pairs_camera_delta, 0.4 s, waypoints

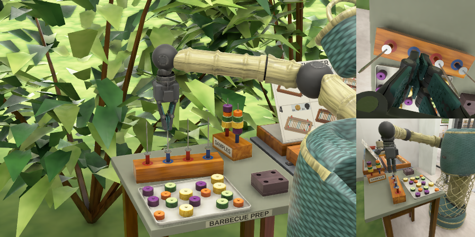R -39 17 1962, 1 94 35, 98 -8 18, 3. Camera 891, -1 -94 -35

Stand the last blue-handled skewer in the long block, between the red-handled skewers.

position x=+0 y=+1 z=+1 grip=+14
